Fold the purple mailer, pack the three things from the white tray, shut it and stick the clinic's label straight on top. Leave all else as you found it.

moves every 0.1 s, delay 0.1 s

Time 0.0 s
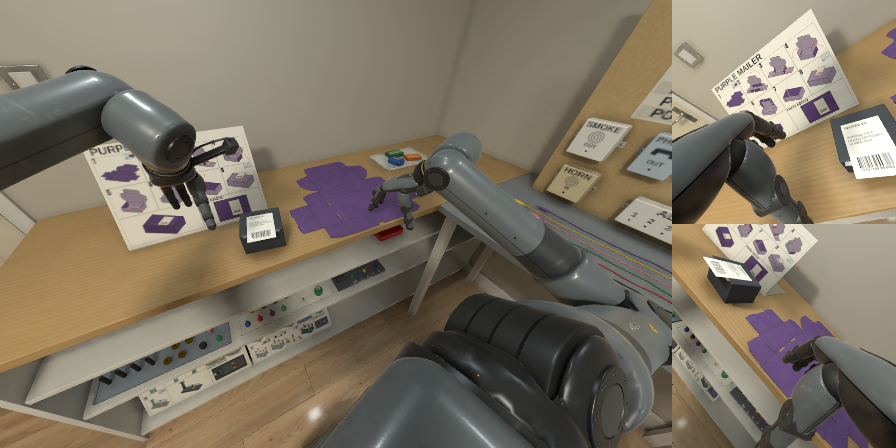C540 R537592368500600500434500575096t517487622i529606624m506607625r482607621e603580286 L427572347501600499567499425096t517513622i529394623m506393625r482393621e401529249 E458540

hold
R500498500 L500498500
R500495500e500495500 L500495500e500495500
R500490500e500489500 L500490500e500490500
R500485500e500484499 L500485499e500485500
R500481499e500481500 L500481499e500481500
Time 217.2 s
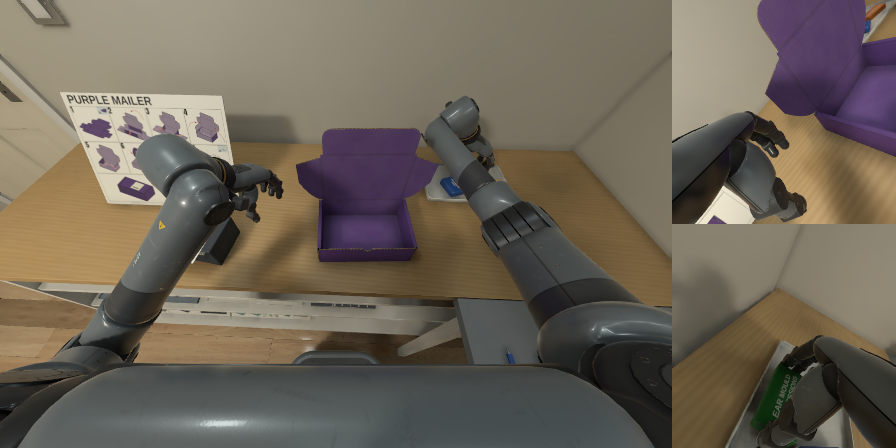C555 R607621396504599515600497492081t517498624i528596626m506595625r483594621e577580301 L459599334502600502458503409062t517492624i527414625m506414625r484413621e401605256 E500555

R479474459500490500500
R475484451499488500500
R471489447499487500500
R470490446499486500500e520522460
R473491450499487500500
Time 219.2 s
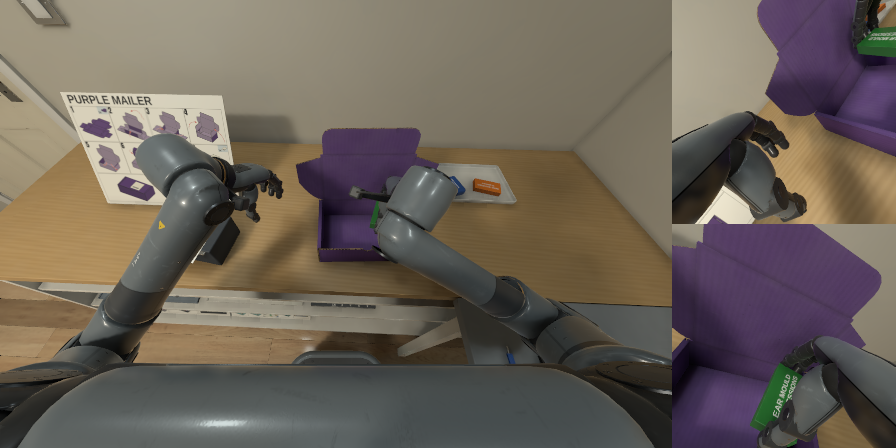C555 R524604332487599508529496596081t516498624i528596626m506595625r483594621e593603266 L459599334501600502458503409062t517492624i527414625m506414625r484413621e401605257 E500555

R442510500500479501500e479500522
R451519500500483501500e484501513
R470533500500490501500e495503498
R488543500500496501500e506506486
R498542500
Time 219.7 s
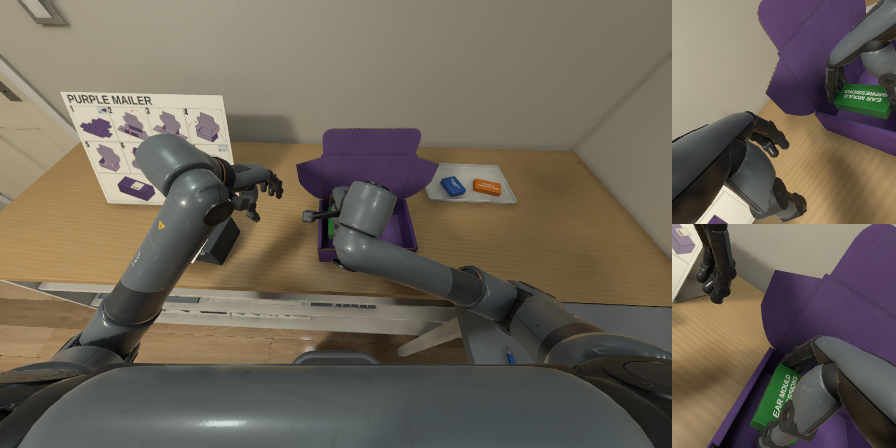C555 R500614332485599503500496600081t516498624i528596626m506595625r483594621e584604275 L459599334502600502458503409062t517492624i527414625m506414625r484413621e401605257 E500555

R501535500
R501526500
R501517500
R501508500
R501503500
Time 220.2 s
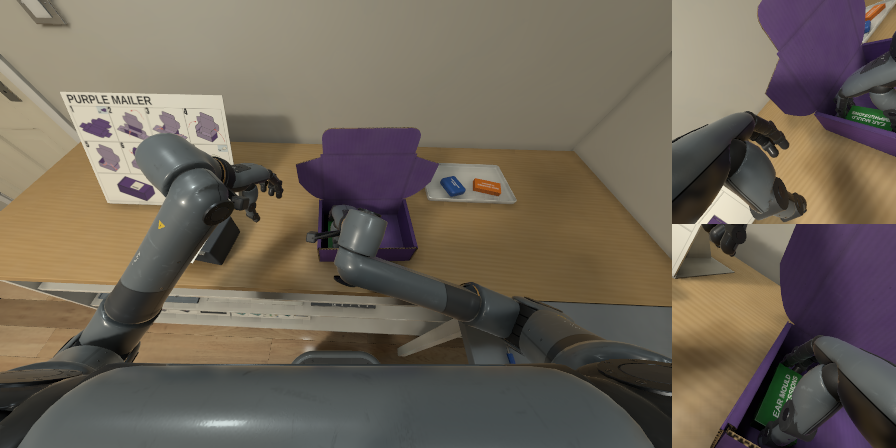C555 R499629332485599503499496600081t516498624i528596626m506595625r483594621e586606269 L459599334502600502458503409062t517492624i527414625m506414625r484413621e401605257 E500555

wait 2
Rt499507501i500498500m500496500
Rt500502500i500499500m500499500r500499500
Rt500499500i500501500m500501500r500501500
Rt500499500m500502500r500502500
Rt500499500i500502500m500502500r500502500
Rt500498500i500502500m500503500r500503500
Rt500497500i500503499m500503500r500504500
hold
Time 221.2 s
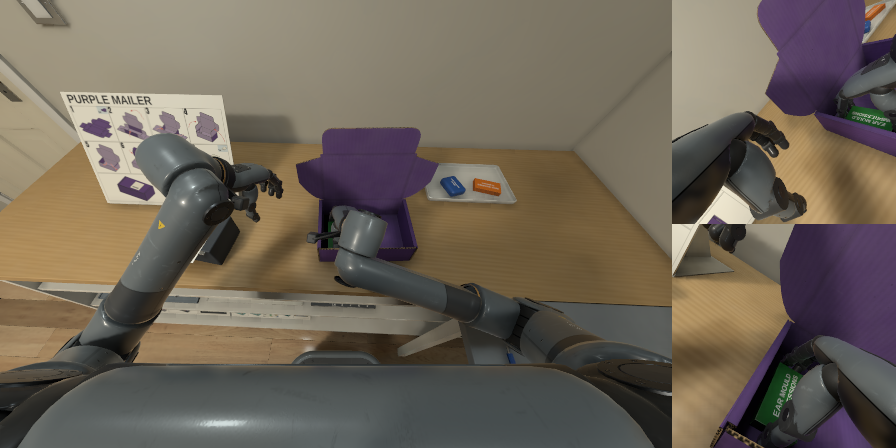C555 R499629332485599503500496600087t516495624i528599626m506597625r483596621e586607268 L459599334502600502458503409062t517492624i527414625m506414625r484413621e401605257 E500555

Rm500502500
Ri500503499r500501500
Ri500504499
Ri500505499
hold
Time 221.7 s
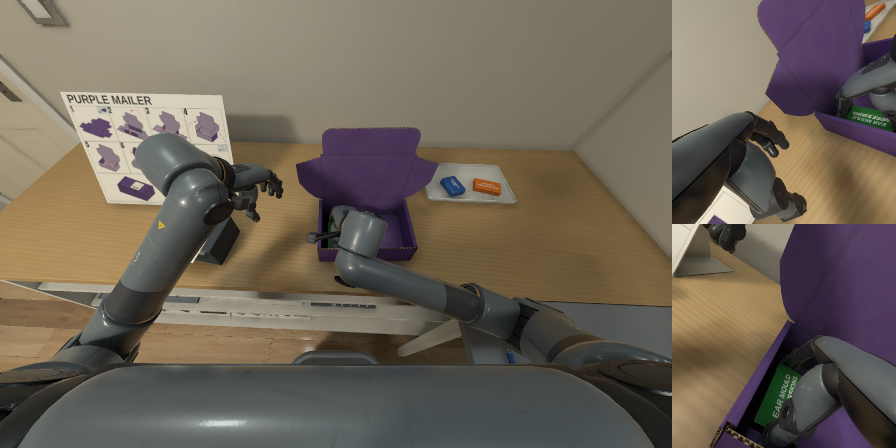C555 R499629332485599503500496600091t516492623i528599626m506600625r483599621e586607268 L459599334502600502458503409062t517492624i527414625m506414625r484413621e401605257 E500555

Ri500499500
Ri500498501
hold
hold
hold
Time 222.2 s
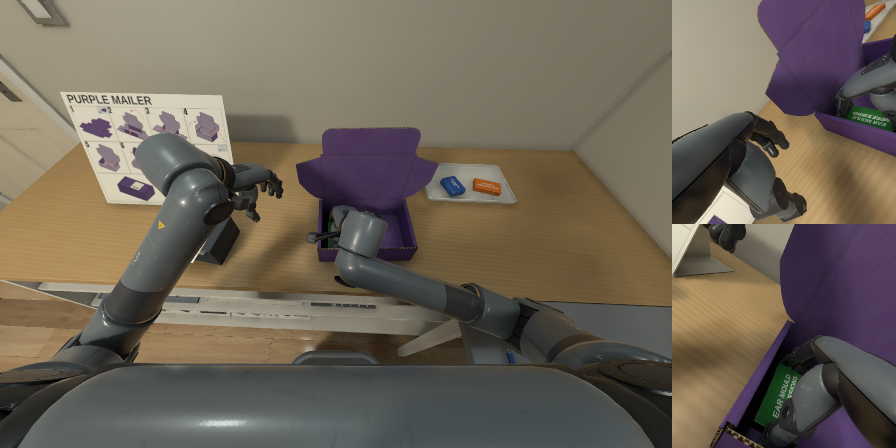C555 R499629332485599503500496600091t516492623i528598626m506600625r483599621e586607268 L459599334502600502458503409062t517492624i527414625m506414625r484413621e401605257 E500555

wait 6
R500497500
R500487500
R500477500m500502500r500502500
R499474500t500499500i500502499m500503500r500504500
R500478500i500504499e497495511
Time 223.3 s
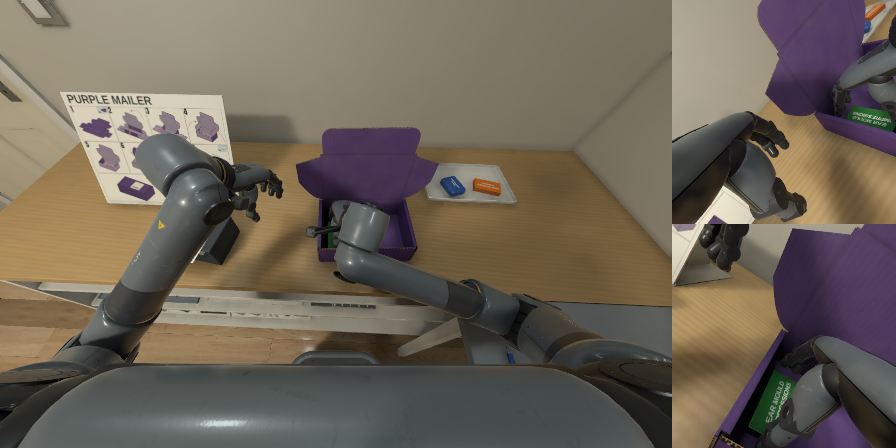C555 R499622332484599504500496600091t516492623i528598626m506601625r483600621e586606270 L459599334502600502458503409062t517492624i527414625m506414625r484413621e401605257 E500555

R500487499t501499500
Rt501499500
Ri500501500
R500500500
R500497500t500504501i500497500m500497500r500497500
R502485500t500505501i500496500m500495500r500495500
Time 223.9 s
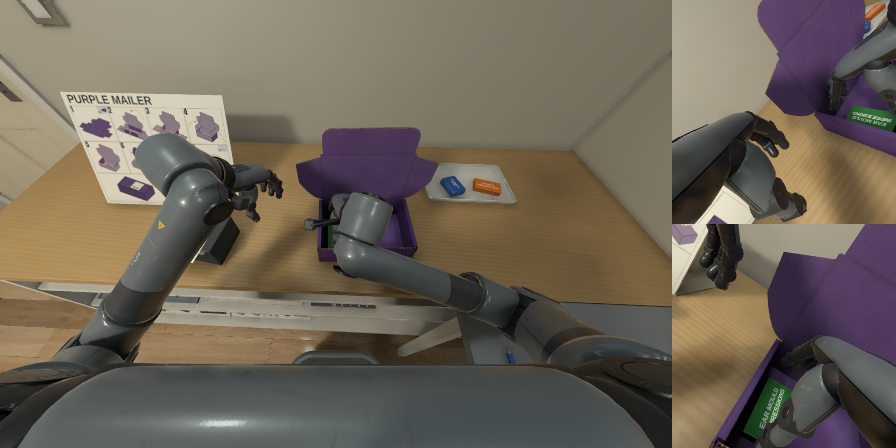C555 R499618332485599503500496600095t517491623i529602625m506603625r482603621e585605273 L459599334502600502458503409062t517492624i527414625m506414625r484413621e401605257 E500555

R509474500499499500500t500503501i500499500m500499500
R525470500499498499500t500505501i500502499m500500501
R541474501500497498500t500501500i500505498m500498500
R554484501500497498500i501506498m500499500
R559492501500496498500t500504501i500503499m500498500e533495462
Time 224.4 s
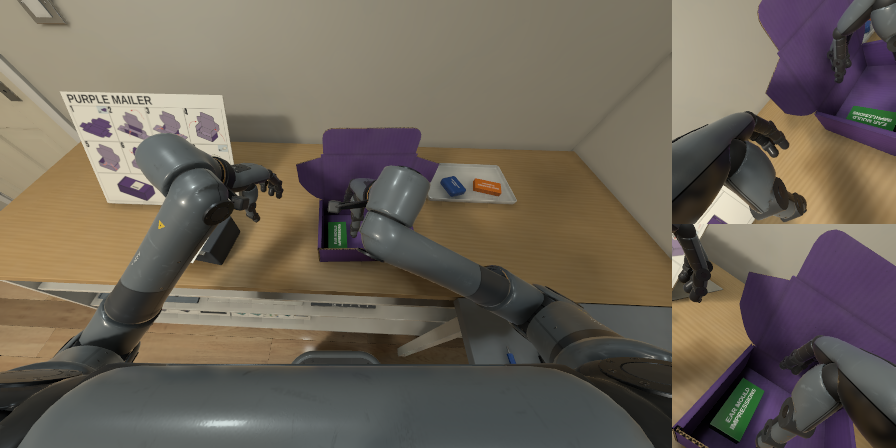C555 R513605332486599502496497600084t517497624i528595627m506599625r483598621e590602272 L459599334502600502458503409062t517492624i527414625m506414625r484413621e401605257 E500555

R559495501500496497500t500510502i500499500m500497500e495526449
R560496501500496497500t500512501i500498500m500496500e458546448
R562499501500497497500t500509501e458536459
R563500502500497496500i500502499e483514475
R562501505500495495500t499488498i501508497m500503500e505499486
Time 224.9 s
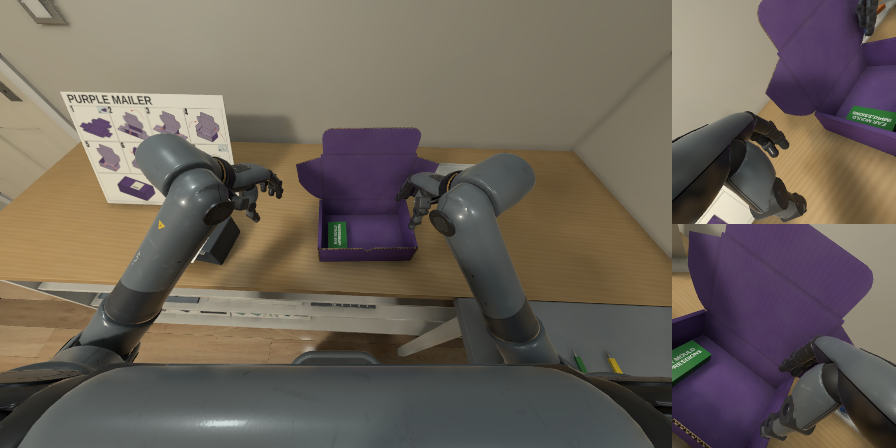C555 R546603333489599501489497599068t517508626i527590628m506595625r483598621e586614248 L459599334502600502458503409062t517492624i527414625m506414625r484413621e401605257 E500555

R561501510499494495500t499491499i501510498m500501500
R557502519499494495500t500498499i501507499m500499500
R551502530500495496500t500509501i500501500m500497500
R541502542500496497500
R532502551500497498500t500491498i500503498m500503499
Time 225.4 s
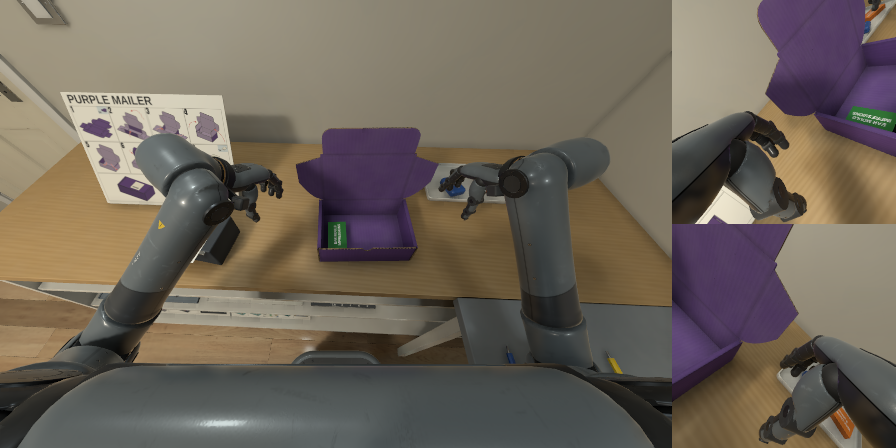C555 R577604343497600499478500598073t517506626i528596627m506595625r483598621e592610248 L459599334502600502458503409062t517492624i527414625m506414625r484413621e401605257 E500555

R527502556501498498500m500504500
R525503556501498498500t500489498i500503498m500503500
R524505554501498498500
R521509548501499498500
R513518530i500505498
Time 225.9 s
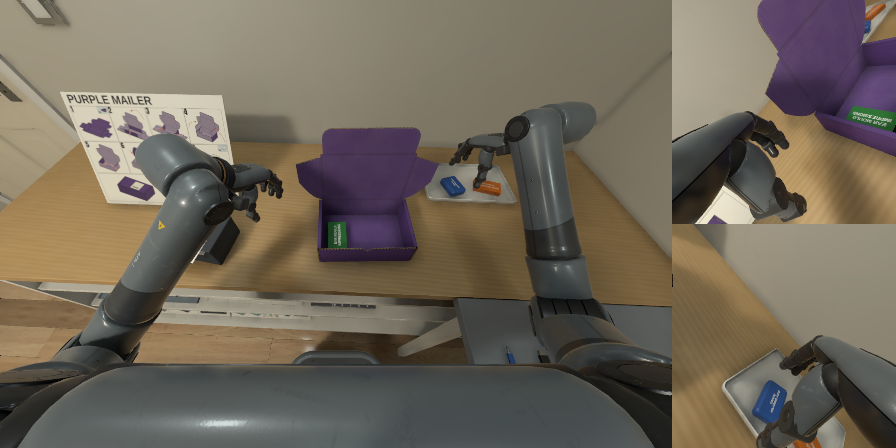C555 R592606371499600499473501596084t517496624i528594627m506598625r483598621e596600269 L459599334502600502458503409062t517492624i527414625m506414625r484413621e401605257 E500555

R504523511501500499500i500503499
R499516501i501505498
Ri500503499
Ri501505498
Ri500503499
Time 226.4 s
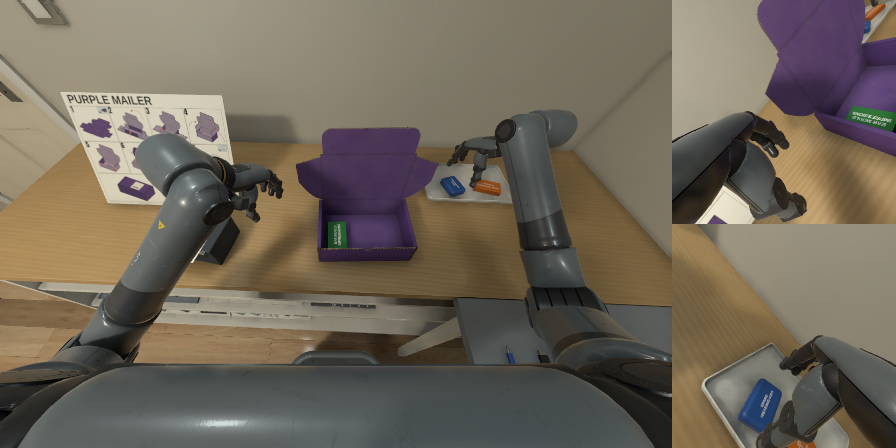C555 R594613376500600500473500596084t517496624i528594627m506598625r483598621e595598273 L459599334502600502458503409062t517492624i527414625m506414625r484413621e401605257 E500555

Ri501505498
R500500500i500503499
R500506500i501505498
R500516501500501500500i500503499
R501522501i501505498
R501521501i500503498
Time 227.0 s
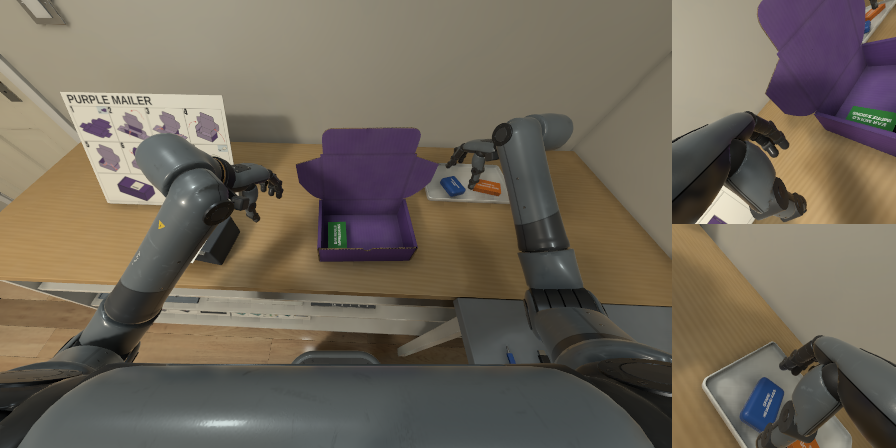C555 R594616377500600500473501596084t517496624i528594627m506598625r483598621e594599272 L459599334502600502458503409062t517492624i527414625m506414625r484413621e401605257 E500555

R500518500501501500500i501506498
R500517500i500504498
R500512500i501506498
R500505500i500503498
Ri501505498
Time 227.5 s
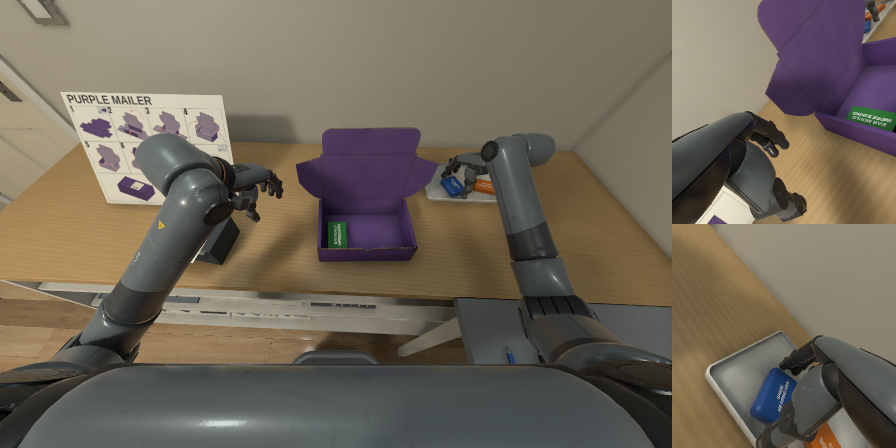C555 R594626377500600500475500597084t517496624i528594627m506598625r483598621e593602269 L459599334502600502458503409062t517492624i527414625m506414625r484413621e401605257 E500555

Ri500503498
Ri501505498
Rt500505500i500504498m500495500r500495500
Ri500504498
Ri500504498m500495500r500495500
Rt500504500i500504498m500495500r500495500
